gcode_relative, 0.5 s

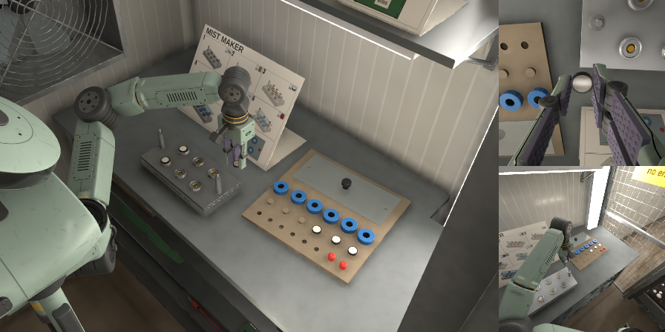R 677 -18 134, 0 -1 -100, -4 100 -1, 23. Camera 33 -721 1074, 49 50 -71, 71 -70 0

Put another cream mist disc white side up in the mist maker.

G91 G1 X-21.8 Y107.6 Z-19.2 A0.0 B0.0 C0.0 S17.1
